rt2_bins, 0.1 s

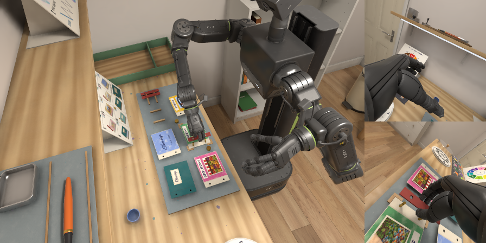R 425 129 72, -1 4 -100, 1 100 4, 16, tips 13 25 104, 20 54 105, 5 54 105, -8 35 48, -18 35 44. L 397 455 410, 72 -56 -41, -64 -76 -8, 81, tips 13 10 103, 18 -89 104, 3 -90 105, -11 -90 102, -24 -88 86. Base. Camera 626 745 946, -13 -63 -76, -95 29 -7

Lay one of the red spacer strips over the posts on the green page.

0 128 128 124 128 128 128 250 128 128 128 128 128 128 128 128 128 128 128 128 128 128 128 128 128 128 128 128 128 0 128 128 128 128 128 128 128 128 128 128 128 128 128 128 128 128 128 128
